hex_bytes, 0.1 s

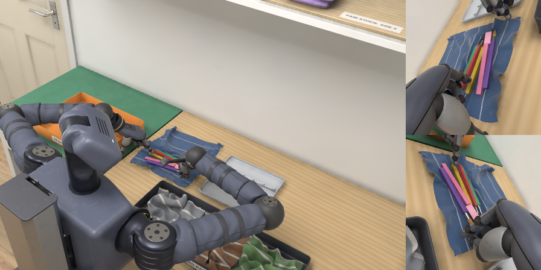R -13 1142 1186, -1 100 5, -20 -5 98, 0, tips 14 50 119, 27 52 126, 2 47 125, -10 41 61, -21 40 55. L -200 1142 1305, 4 100 1, -98 4 -20, 72, tips 15 13 123, 16 -103 125, 6 -45 75, -10 -40 66, -22 -39 60. Camera 1183, 3 62 78, 100 -5 0

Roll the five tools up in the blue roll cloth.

800800800800800800E827EC72E8237FA8C380E7FE7BD7748008008008008008008008008008008008004008008008008008008007FF80C802800800800800800800
